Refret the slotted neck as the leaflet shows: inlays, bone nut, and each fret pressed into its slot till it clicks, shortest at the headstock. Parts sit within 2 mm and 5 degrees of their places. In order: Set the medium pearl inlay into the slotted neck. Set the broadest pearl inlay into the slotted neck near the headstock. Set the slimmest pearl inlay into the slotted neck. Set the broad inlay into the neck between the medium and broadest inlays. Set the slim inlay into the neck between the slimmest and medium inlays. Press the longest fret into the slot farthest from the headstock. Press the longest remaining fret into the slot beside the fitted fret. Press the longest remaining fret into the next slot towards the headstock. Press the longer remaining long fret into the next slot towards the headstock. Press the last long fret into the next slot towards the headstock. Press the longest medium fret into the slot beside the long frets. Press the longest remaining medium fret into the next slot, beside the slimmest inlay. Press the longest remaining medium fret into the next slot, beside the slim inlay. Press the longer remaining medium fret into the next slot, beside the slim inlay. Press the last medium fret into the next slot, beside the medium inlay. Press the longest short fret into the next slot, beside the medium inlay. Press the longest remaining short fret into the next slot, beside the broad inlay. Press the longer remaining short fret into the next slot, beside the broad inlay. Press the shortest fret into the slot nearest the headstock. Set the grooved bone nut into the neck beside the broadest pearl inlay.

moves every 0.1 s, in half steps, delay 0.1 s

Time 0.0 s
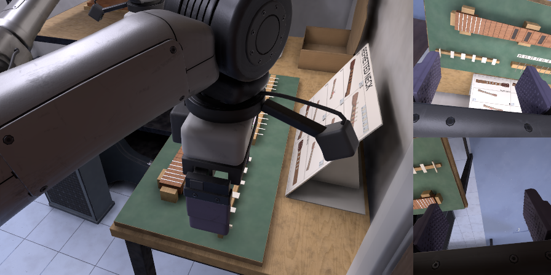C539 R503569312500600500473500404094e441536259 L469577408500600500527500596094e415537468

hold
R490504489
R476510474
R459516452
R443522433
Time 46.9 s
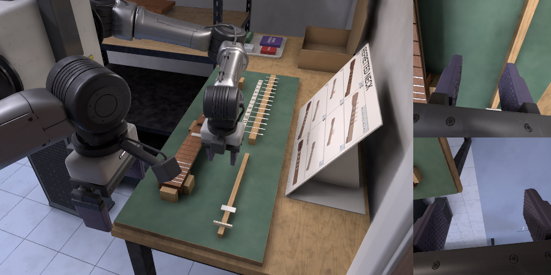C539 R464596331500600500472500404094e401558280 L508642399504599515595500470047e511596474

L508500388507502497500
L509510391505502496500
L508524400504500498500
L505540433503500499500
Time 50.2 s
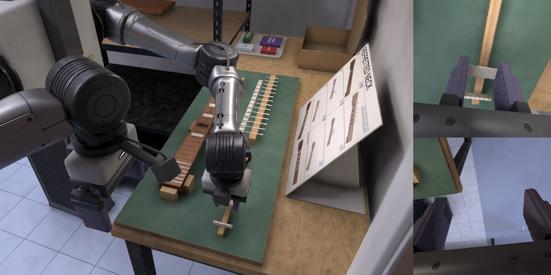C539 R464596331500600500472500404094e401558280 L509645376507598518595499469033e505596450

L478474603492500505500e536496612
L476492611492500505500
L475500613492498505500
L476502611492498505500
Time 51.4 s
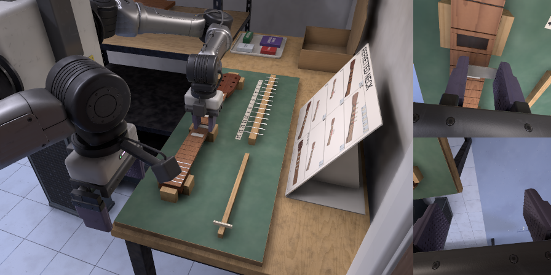C539 R464596332500600501472500404094e401558280 L494642443500600500595500470033e502598524

L496514523
hold
hold
hold
L500504500
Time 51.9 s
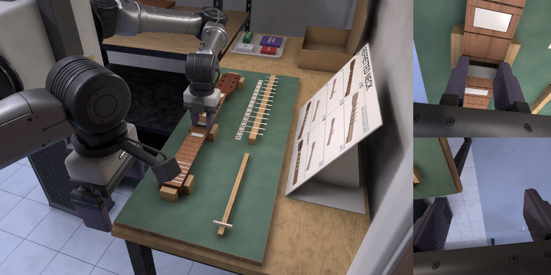C539 R464596331500600500472500404094e401558280 L494644446500600501595500470033e500598527

L500508500e501496498
L500508500
hold
L500502500
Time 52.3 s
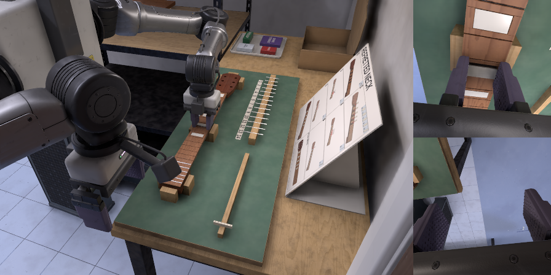C539 R464596331500600500472500404094e401558280 L494645446500600501595500470033e501598527

L499502502
L496502502
hold
L498502503
L502502504
L502502504
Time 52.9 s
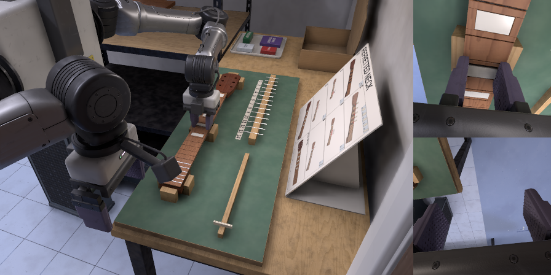C539 R464596331500600500472500404094e401558280 L493645446500600501595500470033e500598528

L502500504
hold
hold
hold
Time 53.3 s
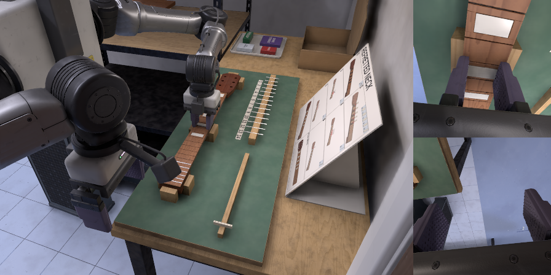C539 R464596331500600500472500404094e401558280 L494646446500600500595500470033e500598528

L501500503500500500510
L501500503500500500507
hold
hold
L501496498
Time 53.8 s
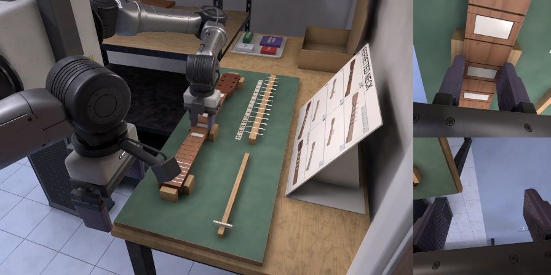C539 R464596331500600500472500404094e401558280 L494646447500600500595500470040e500598528

L501490498
L500486500
L500486500
L500488500
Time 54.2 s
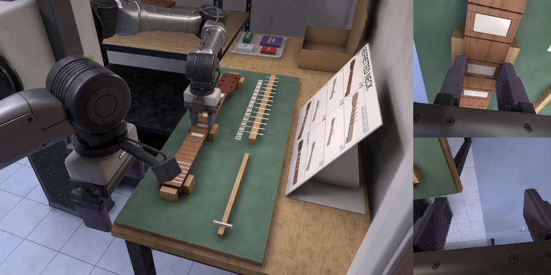C539 R464596331500600500472500404094e401558280 L494643447500600500595500470040e500597528

hold
hold
hold
L522500499500500500531
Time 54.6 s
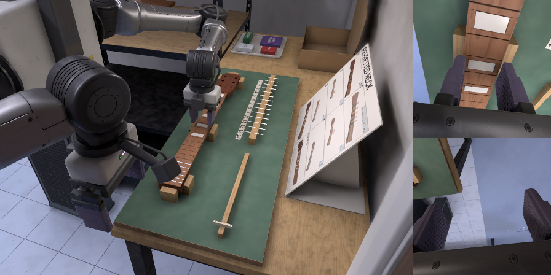C539 R464596331500600500472500404094e401558280 L494642447500600500595500470040e500596528

L547500495
L575498491
L592496490
L601496490
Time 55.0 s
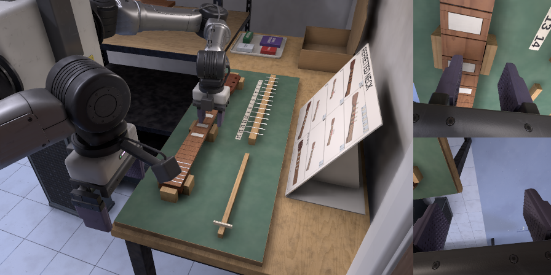C539 R464596331500600500472500404094e401558280 L505642446500600500595500470055e501595527

L603498491
L598508491
L589520490
L561532495
